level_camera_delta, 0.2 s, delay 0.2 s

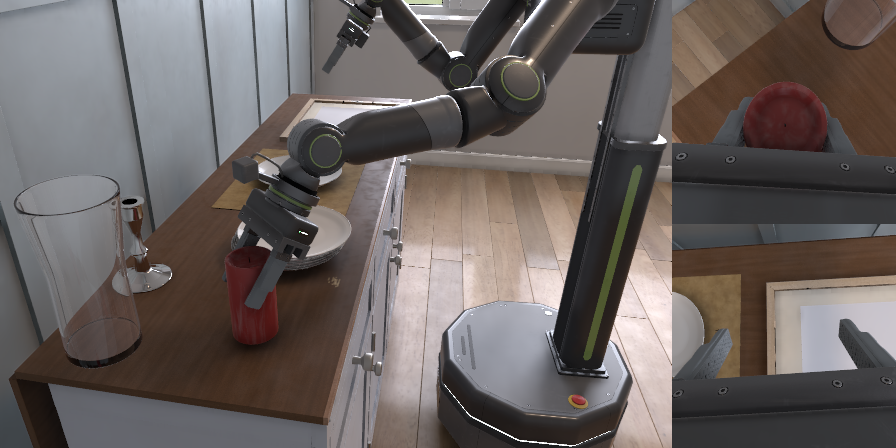R -13 308 1472, -54 84 1, 12 6 99, 110. L -122 419 616, -47 82 -32, -57 0 82, 59. Camera 1329, 0 47 88, 100 0 0

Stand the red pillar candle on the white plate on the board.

R501499501500500500500 L501469500500500500490
